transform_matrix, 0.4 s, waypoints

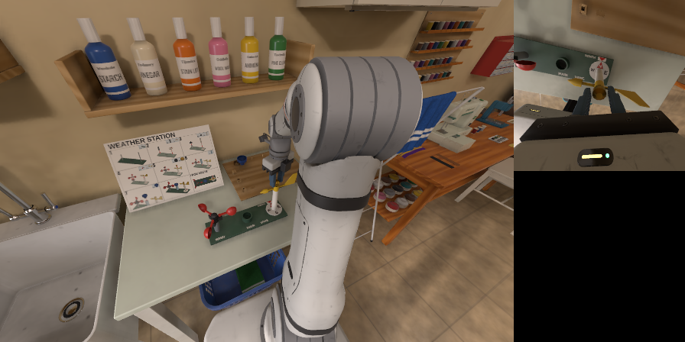R 448 -131 179, 0 0 -100, 35 -94 0, 31. Base. Camera 3 120 660, 71 -27 -65, -36 -93 0
matrix: 0.937 0.349 0.002 0.448 0.349 -0.937 -0.001 -0.131 0.001 0.001 -1.000 0.179; gripper: 0.031
base: 0.000 0.000 0.000

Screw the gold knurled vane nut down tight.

matrix: 0.259 0.966 0.001 0.448 0.966 -0.259 0.001 -0.132 0.002 0.001 -1.000 0.180
